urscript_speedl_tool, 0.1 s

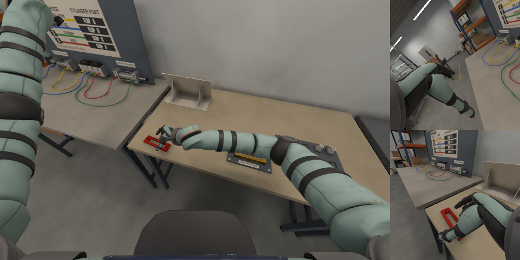R -157 456 319, -68 72 -13, -19 -1 98, 46, tips 13 0 105, 13 79 106, 5 37 62. L -577 198 508, -29 94 19, 95 30 -6, 81, tips 13 10 103, 18 -89 104, 3 -89 105. Base. Head 0 47. Camera 1428, 0 77 64, 100 0 0

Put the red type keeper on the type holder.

speedl(in_tool([-0.001, 0.014, 0.010, -0.09, 0.00, 0.10]), a=5) # right
rq_move(110) # right
set_thumb([0.000, 0.000, 0.000]) # right
set_index([0.000, 0.000, 0.000]) # right
set_middle([0.000, 0.000, 0.000]) # right
speedl(in_tool([0.000, 0.000, 0.000, 0.00, 0.00, 0.00]), a=5) # left
rq_move(0) # left
set_thumb([0.000, 0.000, 0.000]) # left
set_index([0.000, 0.000, 0.000]) # left
set_middle([0.000, 0.000, 0.000]) # left
set_base([0.000, 0.000, 0.00])
set_head([0.00, 0.00])
